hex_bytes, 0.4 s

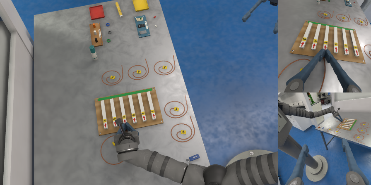R 432 1040 966, -52 43 -74, -80 6 60, 124. L -164 1301 634, -13 65 75, 99 -1 17, 0. Camera 1326, -7 85 53, 100 8 0

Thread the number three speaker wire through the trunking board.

8008008008008008000008047F9806800800800FFF
